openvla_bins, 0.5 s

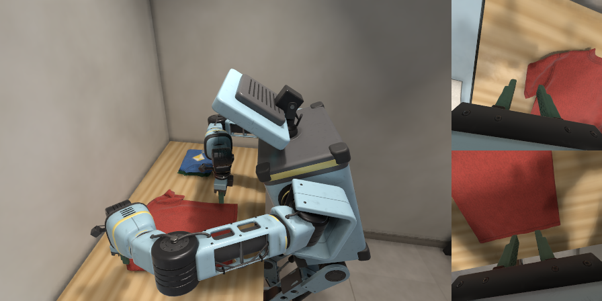R -15 197 999, 0 83 56, 13 -56 82, 33. L -338 363 828, -10 82 56, 10 -55 83, 42. Base. Camera 1650, 1 -84 -54

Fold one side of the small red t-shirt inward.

129 178 83 131 128 128 77 125 137 137 129 130 117 96 128 128 128
